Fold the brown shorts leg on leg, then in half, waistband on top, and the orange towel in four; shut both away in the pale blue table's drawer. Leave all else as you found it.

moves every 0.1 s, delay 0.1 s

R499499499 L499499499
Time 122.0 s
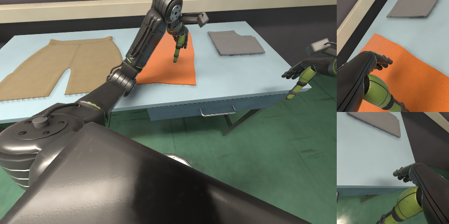C560 R610577325500600499540501592096t515488623i521606624m504606625r487607622l472604602e626558238 L511575376500600501460501408096t515512623i521394624m504394625r487393622l472396602e452580332 E524560

R499497499 L499497499
R499491499e500492501 L499491499e500492500
R499483500e500484501 L499483500e500484500
R499477500e500479501 L499477500e501479500
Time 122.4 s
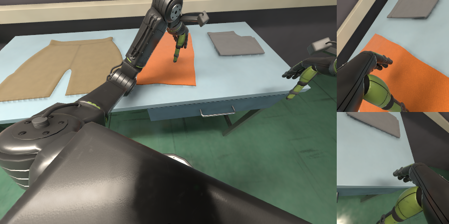C560 R610576325500600499540501592096t515488623i521606624m504606625r487607622l472604602e626559238 L511575376500600500460500408096t515512623i521394624m504394625r487393622l472396602e452581332 E524560

R499473499e500478502 L499473499e502476501
R499473499e500478502 L499474499e501476501
R499477499e500479501 L499478500e500479500
R499479499e500480501 L499480500e500480500
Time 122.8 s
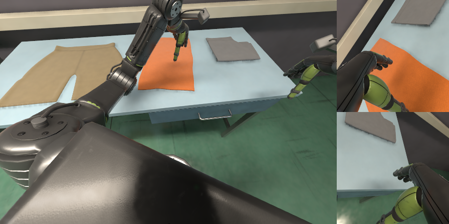C560 R610575325500600500540501592096t515488623i521606624m504606625r487607622l472604602e626558238 L511573376500600501460501408096t515512623i521394624m504394625r487393622l472396602e452580333 E524560

R499480499e500480501 L499480499e500481500
R499479500e500481501 L499480499e500481500
R499481499e500482501 L498481499e500482499
R499480499e500481500 L498480499e500481499
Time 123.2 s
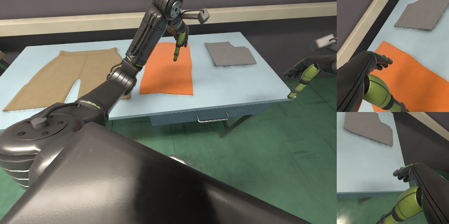C560 R610575325500600499540501592096t515488623i521606624m504606625r487607622l472604602e626558238 L511574376500600500460500408096t515512623i521394624m504394625r487393622l472396602e452580333 E524560

R499483499e500482499 L499483499e499482499
R499489499e500487499 L499489499e498488499
L499496499
hold
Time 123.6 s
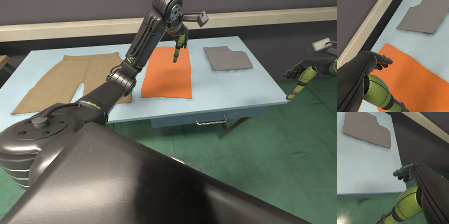C560 R610577325500600499540501592096t515488623i521606624m504606625r487607622l472604602e626558237 L511575376500600501460500408096t515512623i521394624m504394625r487393622l472396602e451580332 E524560

hold
hold
hold
E506499
E526495
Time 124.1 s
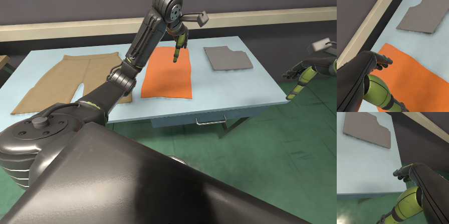C560 R610576325500600499540501592096t515488623i521606624m504606625r487607622l472604602e626557237 L511575376500600500460500408096t515512623i521394624m504394625r487393622l472396602e452580332 E524560

E557488
E591481
E618476
E633473
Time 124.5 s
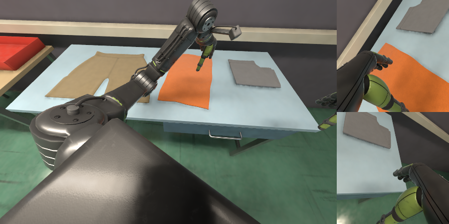C557 R630577291500600500563501578096t515488623i521606624m504606625r487607622l472604602e622558202 L548576366500600500437500422096t515512623i521394624m504394625r487393622l472396602e479581340 E539557

L499499500 E634473
E621476
E595481
E560488
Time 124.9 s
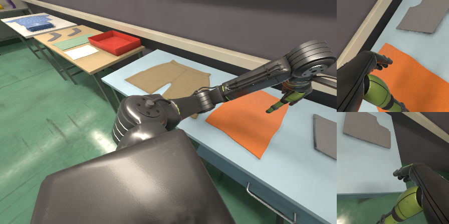C550 R640579210499600500595501532096t515488623i521606624m504606625r487607622l472604602e586560139 L612578317500600500405500468096t515512623i521394624m504394625r487393622l472396602e539583332 E571550

hold
hold
R499499501
hold
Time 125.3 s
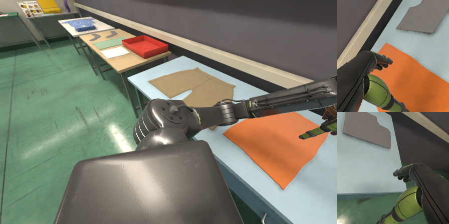C549 R635580188499600500599501517096t515488623i521606624m504606625r487607622l472604602e571561126 L623578299500600500401500483096t515512623i521394624m504394625r487393622l472396602e553584324 E580549

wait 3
E489500
E466500
E435500
E404500
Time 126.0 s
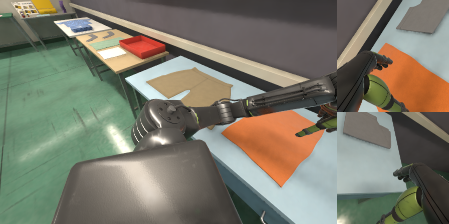C549 R637580195499600500598501522096t515488623i521606624m504606625r487607622l472604602e576561130 L620578304500600500402500478096t515512623i521394624m504394625r487393622l472396602e549584327 E578549

E378500
E358500
E348500
E347500
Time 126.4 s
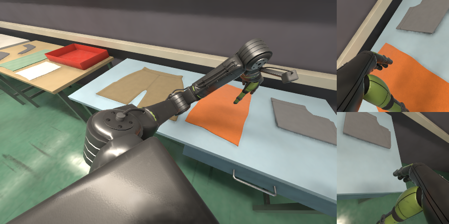C549 R635580275500600500570501571096t515488623i521606624m504606625r487607622l472604602e618561188 L561578358500600500429500429096t515512623i521394624m504394625r487393622l472396602e490584339 E545549

E357500
E375500
E402500
E435500
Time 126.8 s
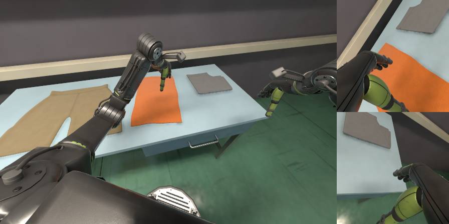C549 R585580346500600499517501599096t515488623i521606624m504606625r487607622l472604602e622561264 L477578371500600500483500401096t515512623i521394624m504394625r487393622l472396602e429584314 E510549

hold
hold
hold
hold
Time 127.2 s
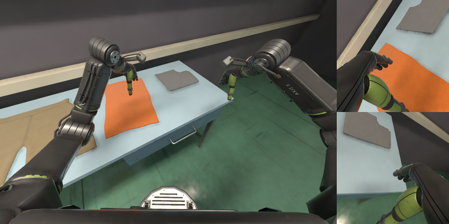C549 R565580359500600499500501600096t515488623i521606624m504606625r487607622l472604602e614561284 L454578366500600500499500400096t515512623i521394624m504394625r487393622l472396602e417583302 E500549

hold
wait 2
B500502501
B500507505
B500515510
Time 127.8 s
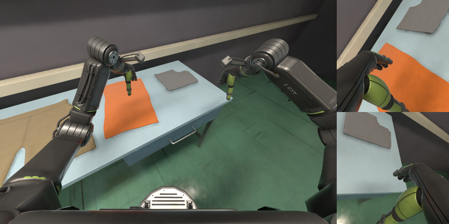C549 R564580359500600499500501600096t515488623i521606624m504606625r487607622l472604602e613561285 L453578366499600500500500400096t515512623i521394624m504394625r487393622l472396602e415583301 E500549

B499524515
B499532520
B498538524
B498544528
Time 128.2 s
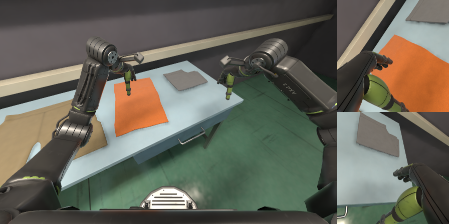C549 R564580359500600499500501600096t515488623i521606624m504606625r487607622l472604602e613561285 L453579366500600500500500400096t515512623i521394624m504394625r487393622l472396602e415584301 E500549

B498550532
B497555535
B497560538
B497563541
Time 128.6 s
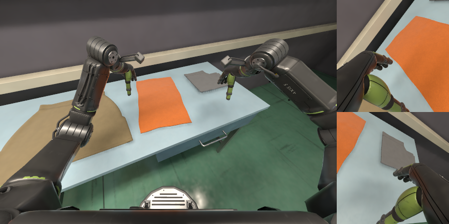C549 R564580359500600499500501600096t515488623i521606624m504606625r487607622l472604602e613561285 L453578366499600500500500400096t515512623i521394624m504394625r487393622l472396602e415584301 E500549

B496565542
B496566543
B496567543
B496567543
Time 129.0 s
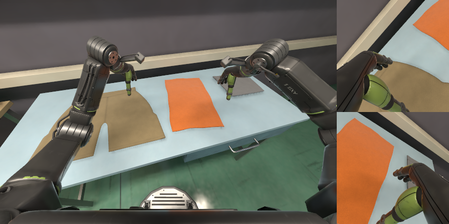C549 R564580359500600499500501600096t515488623i521606624m504606625r487607622l472604602e619561282 L453578366500600500500500400096t515512623i521394624m504394625r487393622l472396602e422584303 E500549

B496564541
B497563540
B497559538
B497555535
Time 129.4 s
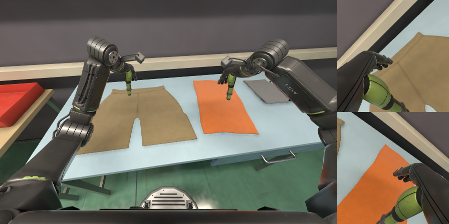C549 R565580359500600499500501600096t515488623i521606624m504606625r487607622l472604602e619561283 L454578366500600500500500400096t515512623i521394624m504394625r487393622l472396602e421584303 E500549

B497549531
B498543527
B499537524
B499530520
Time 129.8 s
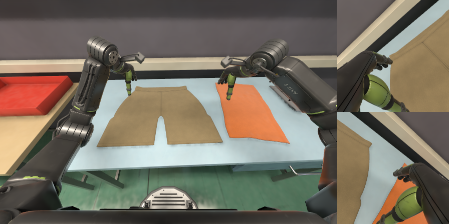C549 R565580359500600499500501600096t515488623i521606624m504606625r487607622l472604602e618561284 L454578366500600501500501400096t515512623i521394624m504394625r487393622l472396602e420584302 E500549

B499522514
B500514509
B500506504
hold
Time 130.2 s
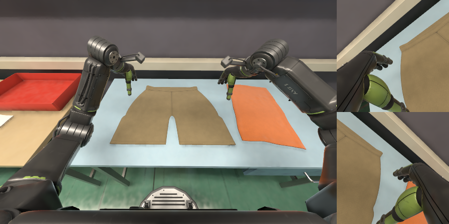C549 R565580359500600499500501600096t515488623i521606624m504606625r487607622l472604602e616561284 L454579366500600500500500400096t515512623i521394624m504394625r487393622l472396602e418583302 E500549

hold
hold
hold
hold
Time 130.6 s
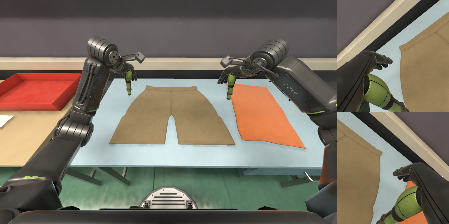C549 R564580359500600499500501600096t515488623i521606624m504606625r487607622l472604602e614561285 L453578366500600500500500400096t515512623i521394624m504394625r487393622l472396602e416583301 E500549

hold
R498500499500500501500
R497501499499500503500
R494503499498500505500
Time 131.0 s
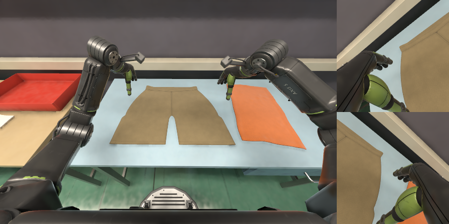C549 R564580359499600499500501600096t515488623i521606624m504606625r487607622l472604602e614561285 L454578366500600500500500400096t515512623i521394624m504394625r487393622l472396602e416583301 E500549

R490504500497500508500e500501500
R487505500496500511500
R485505500496500513500e500500500
R482506499495500516500e501503498
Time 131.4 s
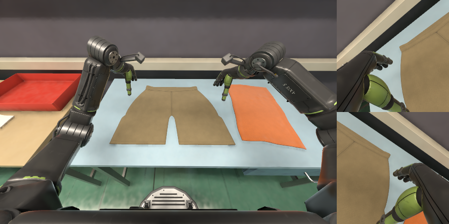C549 R559582359485599494499506600096t515488623i521606624m504606625r487607622l472604602e614562285 L454578366500600500500500400096t515512623i521394624m504394625r487393622l472396602e416583301 E500549

R481504500494502519500e500503499
R479503501493503522500e500503499
R478501502492504524500e500504499
R478498504491506527500e500505499
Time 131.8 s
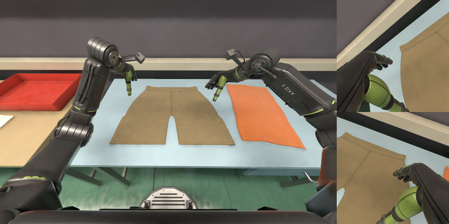C549 R548584359451586484499518598096t515488623i521606624m504606625r487607622l472604602e614563284 L454579366500600500500500400096t515512623i521394624m504394625r487393622l472396602e416584301 E500549

R480494507491508529500e500504499
R484490510490511531500e500505498
R488486514488513533500e500505498
R493483518487515535500e499505500
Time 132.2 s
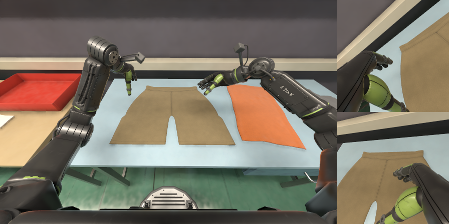C549 R539579364416551484502534594096t515488623i521606624m504606625r487607622l472604602e614565283 L454578366500600500500500400096t515512623i521394624m504394625r487393622l472396602e416584301 E500549

R494480520487516536500e499505500
R489477517487514536500e497506502
R481475512487511536500e495506504
R478476510485510536500e495505504
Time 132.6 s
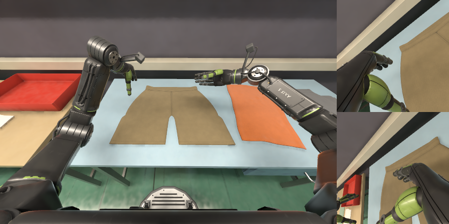C549 R533568373400497498497553585096t515488623i521606624m504606625r487607622l472604602e613567283 L454578366500600500500500400096t515512623i521394624m504394625r487393622l472396602e416584301 E500549

R482478512482511535500e494504506
R489485515479513535500e494506505
R495494517477514534500e494506505
R501505520474515532500e493506506
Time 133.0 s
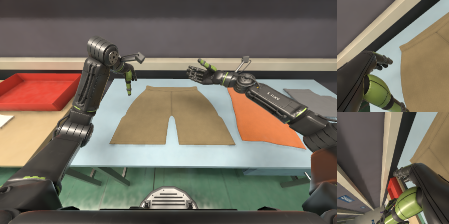C549 R529560380414454521481569570096t515488623i521606624m504606625r487607622l472604602e612568285 L454578366500600500500500400096t515512623i521394624m504394625r487393622l472396602e416583301 E500549

R505515521471516529500e493505506
R506528519468517527500
R508539516467518525500
R511547514465520524500e492506506
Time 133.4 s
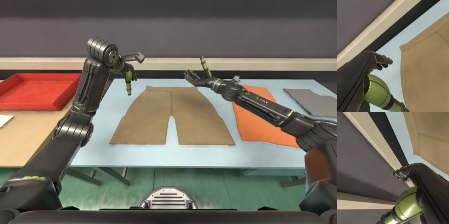C549 R533570391449443564462582542096t515488623i521606624m504606625r487607622l472604602e609571287 L454578366500600500500500400096t515512623i521394624m504394625r487393622l472396602e416583301 E500549

R520544515465522524500e492503507
R532537520465525526500e492499508
R540528521467528528500e492497509
R539526515468529529500
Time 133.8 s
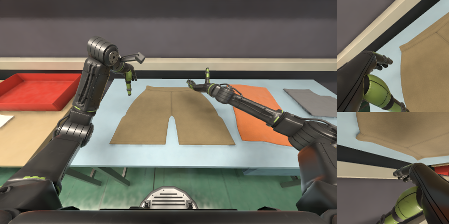C549 R549591401502482598436575515096t515488623i521606624m504606625r487607622l472604602e606572291 L454579366500600500500500400096t515512623i521394624m504394625r487393622l472396602e417584301 E500549

R533525506469528529500
R526524499470527528500
R522520495471527528500
R517513493473526529500e492492509
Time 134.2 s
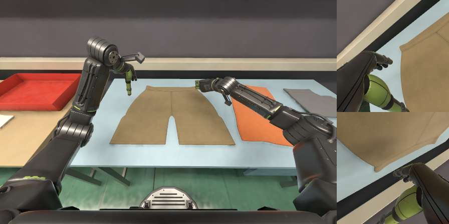C549 R562603402536529589417553517096t515488623i521606624m504606625r487607622l472604602e603570293 L454578366500600500500500400096t515512623i521394624m504394625r487393622l472396602e416583301 E500549

R513506491475526529500e492491509
R507501489477524527500e492492509
R502498488478521526500e492493508
R498494487480519525500e493494507
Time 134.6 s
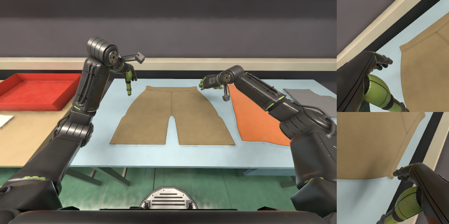C549 R567608396539579548410522538096t515488623i521606624m504606625r487607622l472604602e600566297 L454578366500600500500500400096t515512623i521394624m504394625r487393622l472396602e416583301 E500549

R494492487482517522500e493494507
R493491488483514520500e493495506
R492489489485511518500e494495505
R491488490487509516500
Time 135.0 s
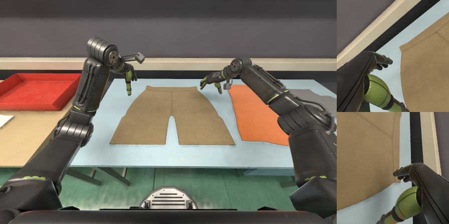C549 R563605390518597518416506555096t515488623i521606624m504606625r487607622l472604602e598564299 L454578366500600500500500400096t515512623i521394624m504394625r487393622l472396602e416584301 E500549

R491489491489507513500
R493490492491506511500
R495491494493504508500
R496494495495503505500
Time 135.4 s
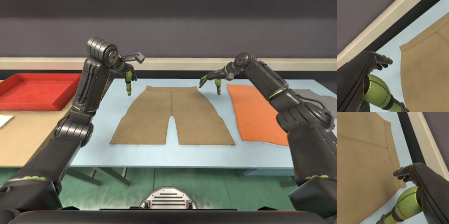C549 R560602386504600503421501561096t515488623i521606624m504606625r487607622l472604602e597563300 L454578366500600500500500400096t515512623i521394624m504394625r487393622l472396602e416583301 E500549

R497496497
R499498498499500501500
hold
hold
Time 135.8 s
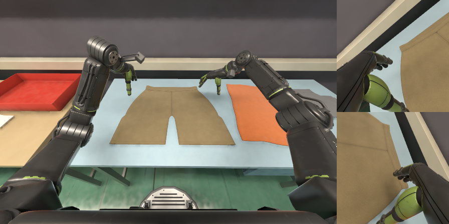C549 R559601386500600500422500563096t515488623i521606624m504606625r487607622l472604602e596563301 L454578366500600500500500400096t515512623i521394624m504394625r487393622l472396602e416583301 E500549

hold
hold
R499498498
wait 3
L501498499500501500500
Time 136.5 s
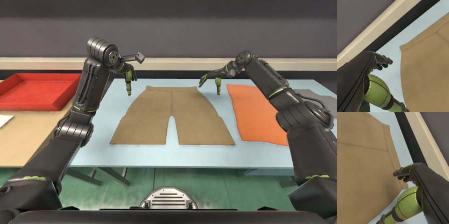C549 R559600385500600500422500562096t515488623i521606624m504606625r487607622l472604602e596563301 L454578366500600500500500400096t515512623i521394624m504394625r487393622l472396602e416583301 E500549

R499499498 L505497498501505502500
L512495496503512504500e495494501
L519494493504520506500e490489501
L525495489504527508500e489486502
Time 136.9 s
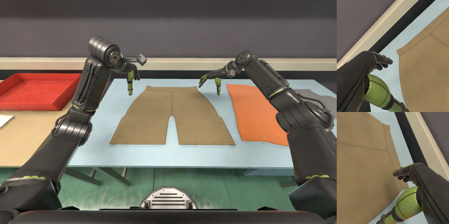C549 R559601385500600500422500562096t515488623i521606624m504606625r487607622l472604602e596563301 L457577365496600503487503401096t515512623i521394624m504394625r487393622l472396602e416582302 E500549

L531497484505533510500e487483502
L534502477504538511500e485481501
L535508470502542512500e483478500
L532515462500543511500e482477498
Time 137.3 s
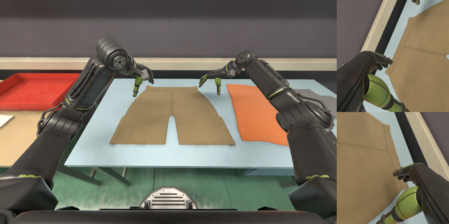C549 R559600385500600500422500562096t515488623i521606624m504606625r487607622l472604602e596563301 L471577357483597515438502421096t515512623i521394624m504394625r487393622l472396602e410575302 E500549

L527521455498544509500e481476496
L520525451495542507500e479476494
L513527447492539504500e481475493
L507526446490534501500e481478491
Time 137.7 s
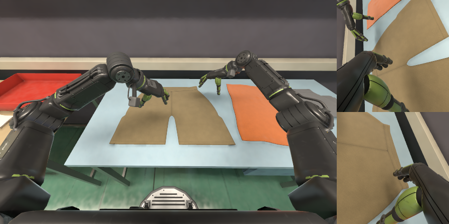C549 R559600385500600500422500562096t515488623i521606624m504606625r487607622l472604602e596563301 L482588338482596522404488475096t515512623i521394624m504394625r487393622l472396602e401564301 E500549

L502523448488528498500e482481490
L499519450487523496500e484483490
L497514456488518494500e484485489
R500498499 L496510464490513494500e487489490
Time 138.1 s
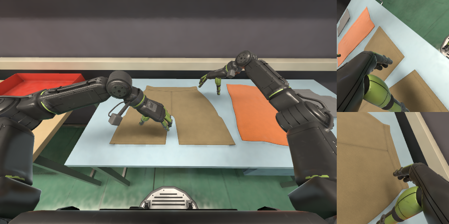C549 R559600385500600500422500562096t515488623i521606624m504606625r487607622l472604602e596563301 L483597316491599511402490517096t515512623i521394624m504394625r487393622l472396602e394555297 E500549

L497506472492508495500e490493492
L498503480493505496500e494493495
L499502488496503497500e497497497
Le499500499
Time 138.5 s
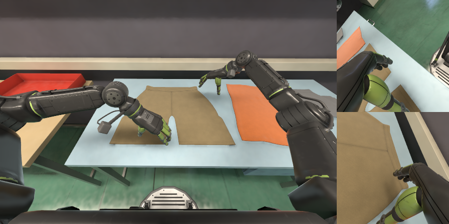C549 R559600385500600500422500562096t515488623i521606624m504606625r487607622l472604602e596563301 L483600305499600501404499528096t515512623i521394624m504394625r487393622l472396602e389551293 E500549

L499499498499500500500
L499499499
hold
hold
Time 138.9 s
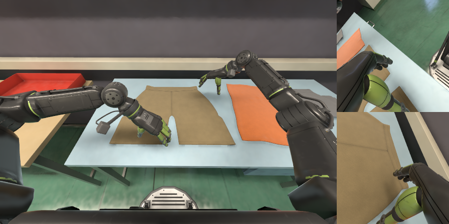C549 R559600385500600500422500562096t515488623i521606624m504606625r487607622l472604602e596563301 L482600304500600500404500529096t515512623i521394624m504394625r487393622l472396602e389551293 E500549

hold
hold
L500498498
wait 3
B502500503
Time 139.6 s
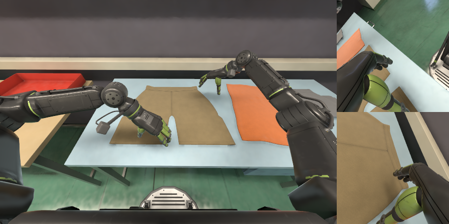C549 R559600385500600500422500562096t515488623i521606624m504606625r487607622l472604602e596563301 L482600304500600500404500529096t515512623i521394624m504394625r487393622l472396602e389550293 E500549

B508503513
B516507528
B525510542
B532513554
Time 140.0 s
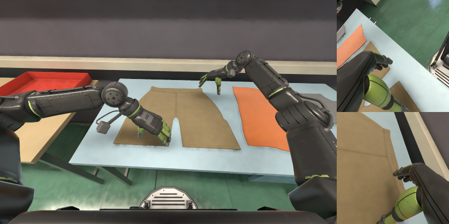C549 R559600386499600500422500563096t515488623i521606624m504606625r487607622l472604602e597563300 L482600305499600500404499529096t515512623i521394624m504394625r487393622l472396602e389551295 E500549

B538516563
B540517567
B541518569
B540517568
